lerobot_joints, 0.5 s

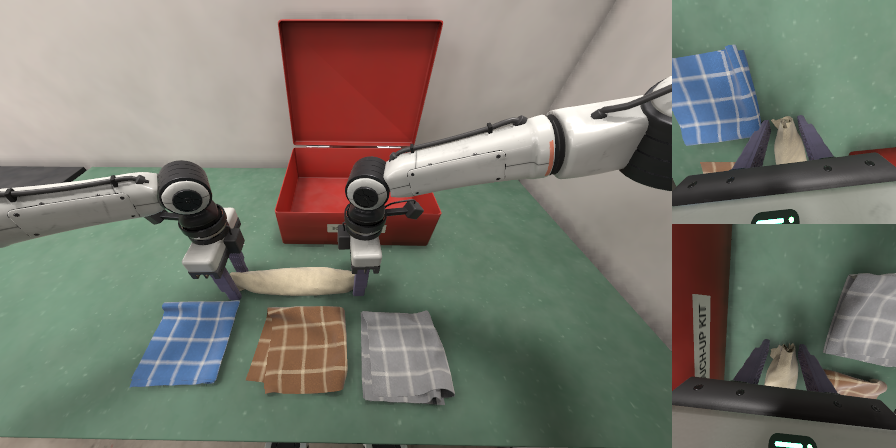R joints 103 16 -117 97 101 -66 -15, 433 -48 815, 0 0 -100, -100 -2 0, 54. L joints 86 50 -96 111 84 -83 -28, 422 217 814, 0 0 -100, 100 1 0, 51. Torso joints 308. Base. Head 0 46. Camera 151 0 1278, 70 0 -72, 0 -100 0
{"right_j1.pos": 103.1, "right_j2.pos": 16.1, "right_j3.pos": -116.9, "right_j4.pos": 97.3, "right_j5.pos": 100.7, "right_j6.pos": -65.9, "right_j7.pos": -15.4, "right_grip.pos": 42, "left_j1.pos": 85.8, "left_j2.pos": 50.4, "left_j3.pos": -96.0, "left_j4.pos": 111.0, "left_j5.pos": 84.2, "left_j6.pos": -82.6, "left_j7.pos": -28.0, "left_grip.pos": 40, "t1.pos": 308.1, "forward.pos": 0.0, "left.pos": 0.0, "turn_left.pos": 0.0, "pan.pos": 0.1, "tilt.pos": 45.8}

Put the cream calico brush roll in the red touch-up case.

{"right_j1.pos": 103.4, "right_j2.pos": 16.2, "right_j3.pos": -117.0, "right_j4.pos": 98.1, "right_j5.pos": 100.0, "right_j6.pos": -65.6, "right_j7.pos": -14.5, "right_grip.pos": 37, "left_j1.pos": 85.8, "left_j2.pos": 50.1, "left_j3.pos": -95.9, "left_j4.pos": 110.6, "left_j5.pos": 84.2, "left_j6.pos": -82.6, "left_j7.pos": -28.2, "left_grip.pos": 34, "t1.pos": 308.1, "forward.pos": -0.2, "left.pos": 0.0, "turn_left.pos": 0.0, "pan.pos": 0.2, "tilt.pos": 45.9}
